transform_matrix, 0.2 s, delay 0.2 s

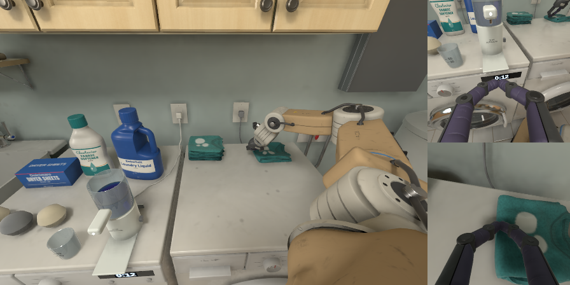R 393 -726 35, 41 -54 -74, -68 -71 14, 0, tips 0 -4 146, 0 6 148. L 338 32 61, 54 -73 -41, -81 -59 0, 0, tips 0 7 145, 0 -7 146. Base. Head -49 32. Camera 82 -70 500, 56 -64 -52, -75 -66 0
right matrix: 0.605 -0.684 0.407 0.393 -0.446 -0.715 -0.538 -0.726 0.660 0.144 -0.738 0.035; gripper: 0.000; thumb: 0.000 -0.004 0.146; index: 0.000 0.006 0.148
left matrix: 0.245 -0.806 0.539 0.338 -0.332 -0.592 -0.734 0.032 0.911 0.001 -0.412 0.061; gripper: 0.000; thumb: 0.000 0.007 0.145; index: 0.000 -0.007 0.146
base: 0.000 0.000 0.000
head: -0.849 0.550

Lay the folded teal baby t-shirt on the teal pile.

right matrix: 0.596 -0.686 0.417 0.391 -0.462 -0.718 -0.520 -0.729 0.656 0.118 -0.745 0.035; gripper: 0.035; thumb: 0.000 -0.026 0.146; index: 0.000 0.026 0.147
left matrix: 0.244 -0.806 0.539 0.338 -0.332 -0.592 -0.734 0.031 0.911 0.000 -0.412 0.061; thumb: 0.000 0.004 0.144; index: 0.000 -0.003 0.144
